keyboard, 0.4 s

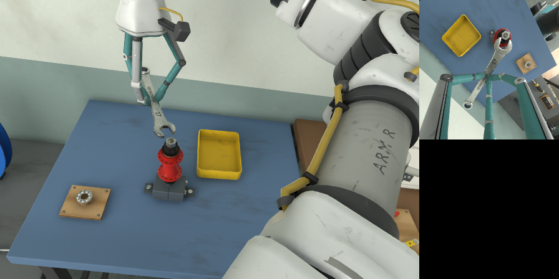R -78 380 468, 0 100 0, -94 0 -34, 4, tips 0 -18 197, 4 2 198, -3 2 198. Camera 554, 8 71 70, 99 -11 0

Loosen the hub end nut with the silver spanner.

> a1 f7 s1 z40
